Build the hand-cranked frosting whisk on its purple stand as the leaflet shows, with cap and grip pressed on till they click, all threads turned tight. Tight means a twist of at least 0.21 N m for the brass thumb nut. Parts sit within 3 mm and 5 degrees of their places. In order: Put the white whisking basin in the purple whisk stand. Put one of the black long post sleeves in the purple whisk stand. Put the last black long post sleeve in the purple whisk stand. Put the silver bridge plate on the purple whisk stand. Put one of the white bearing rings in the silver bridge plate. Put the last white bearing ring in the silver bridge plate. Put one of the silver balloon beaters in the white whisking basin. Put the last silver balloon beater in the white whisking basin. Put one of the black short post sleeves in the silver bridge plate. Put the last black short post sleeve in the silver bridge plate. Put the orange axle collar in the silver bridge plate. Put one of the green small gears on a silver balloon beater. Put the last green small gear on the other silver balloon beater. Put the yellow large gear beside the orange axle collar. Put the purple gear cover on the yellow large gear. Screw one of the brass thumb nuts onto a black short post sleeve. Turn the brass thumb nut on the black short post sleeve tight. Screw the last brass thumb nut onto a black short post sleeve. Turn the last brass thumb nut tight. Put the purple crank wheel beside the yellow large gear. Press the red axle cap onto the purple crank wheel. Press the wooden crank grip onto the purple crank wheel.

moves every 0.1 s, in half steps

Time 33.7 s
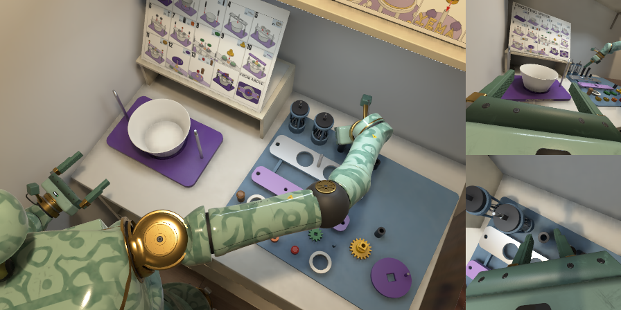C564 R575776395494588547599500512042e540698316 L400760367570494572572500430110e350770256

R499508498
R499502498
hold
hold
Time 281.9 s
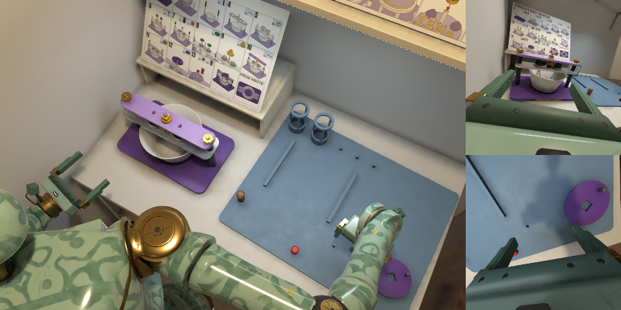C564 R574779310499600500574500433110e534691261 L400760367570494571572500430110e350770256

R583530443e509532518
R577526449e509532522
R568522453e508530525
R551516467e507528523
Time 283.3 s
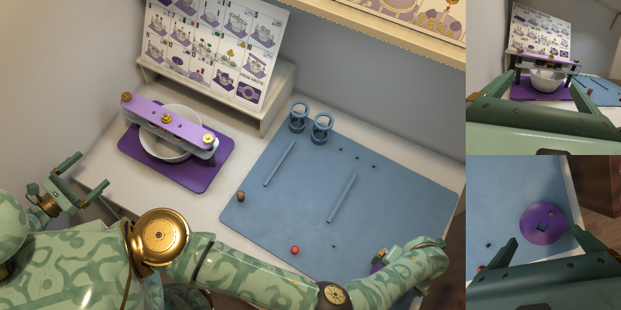C564 R596787296500600499574500433110e536701268 L400760367570494572572500430110e350771256

hold
hold
R505512504
R506526508
R504534507
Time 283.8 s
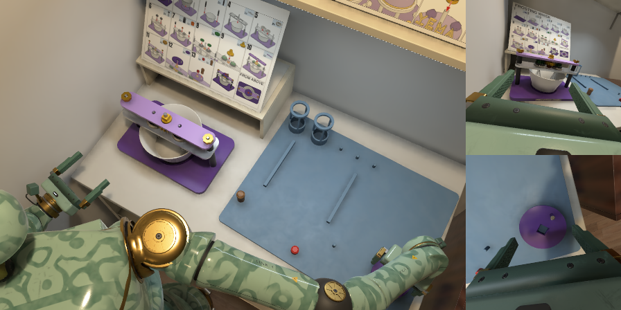C564 R596790297500600500574500433110e537704270 L400760367570494572572500430110e350771256

R501534502
R500528500
R500520500
R500510500
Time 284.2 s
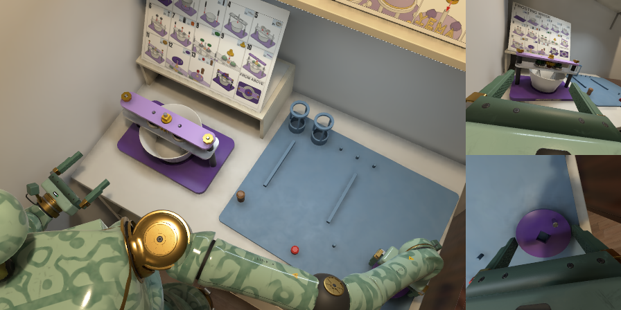C564 R597796297500600499574500433110e537708273 L400760367570494572572500430110e350771256

hold
R500500500
R500500500499500498460
R500500500499500498460
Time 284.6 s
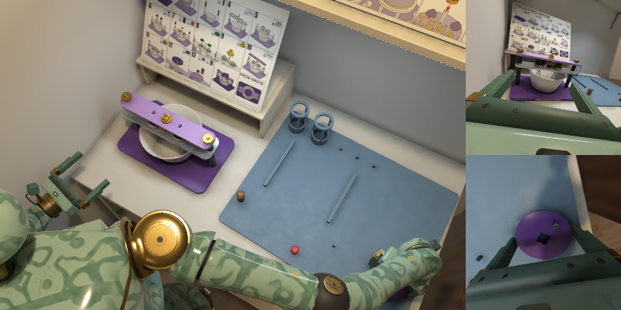C564 R597797297501600499574499433103e537708273 L400760367570494572572500430110e350771256

R499498498500500500460
R499498498500500500490
R498496501500500500490
R492480506500500500490
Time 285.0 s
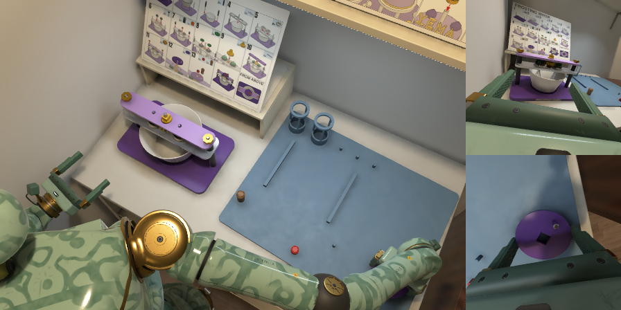C564 R596796297500600499574499433103e537708273 L400760367570494572572500430110e350771256

R481462512500504500500
R457456527500508500500
R434460543501510502500e490458463
R422464554501510502500e492466471
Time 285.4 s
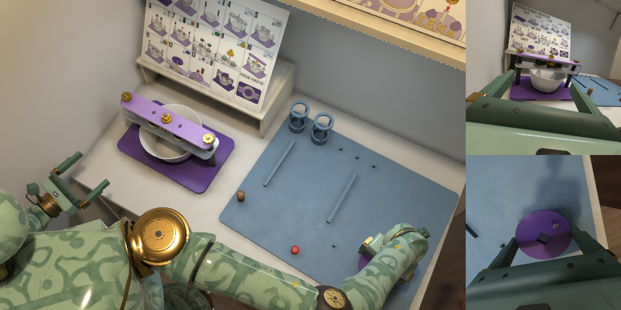C564 R586787304501600499570499429103e536699266 L400760367570494572572500430110e350771256

R418464558501510502500e494468480
R416466559501510502500e496472488
R416466559501510502500e497474495
R417466557501510502500e500478500
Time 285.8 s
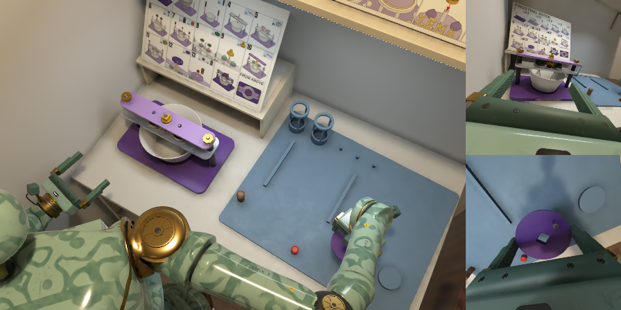C564 R568780318501600500564499424103e535692262 L400760367570494572572500430110e350771256

R417466557501510502500e503484505
R416466559501510502500e506488511
R416466559499510503500e509492522
R416466559499510503500e511496526
